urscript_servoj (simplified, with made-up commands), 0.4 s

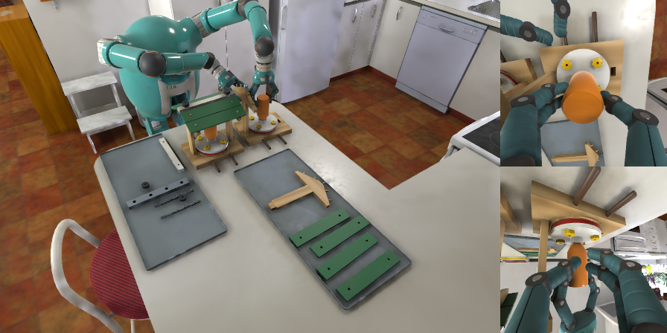R joints 111 22 -90 109 36 -81 16, 486 136 122, 81 24 -53, -29 96 -1, 7, tips 0 -12 145, 12 13 146, -12 10 147. L joints 125 42 -116 63 -50 77 101, 585 149 149, 1 -1 -100, 38 92 0, 44, tips 0 30 145, 12 -29 146, -12 -31 146. Torso joints 471. Base. Camera 1431 -643 874, -55 47 -69, 65 76 0
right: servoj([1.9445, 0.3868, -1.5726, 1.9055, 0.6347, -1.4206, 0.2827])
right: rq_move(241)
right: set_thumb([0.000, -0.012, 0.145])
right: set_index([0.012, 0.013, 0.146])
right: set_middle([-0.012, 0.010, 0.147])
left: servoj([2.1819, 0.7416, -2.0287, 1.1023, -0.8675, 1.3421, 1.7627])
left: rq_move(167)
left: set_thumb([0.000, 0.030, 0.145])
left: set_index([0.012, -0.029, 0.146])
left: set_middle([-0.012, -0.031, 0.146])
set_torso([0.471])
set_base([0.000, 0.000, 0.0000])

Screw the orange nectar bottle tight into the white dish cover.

right: servoj([1.9478, 0.3881, -1.5709, 1.9059, 0.6360, -1.4218, 0.2812])
right: rq_move(252)
right: set_thumb([0.000, -0.009, 0.145])
right: set_index([0.012, 0.010, 0.146])
right: set_middle([-0.012, 0.007, 0.146])
left: servoj([2.1218, 0.7591, -1.9047, 1.1006, -0.9697, 1.3929, 1.0667])
left: rq_move(197)
left: set_thumb([0.000, 0.003, 0.135])
left: set_index([0.012, -0.008, 0.140])
left: set_middle([-0.012, -0.007, 0.140])
set_base([0.000, 0.000, -0.0001])
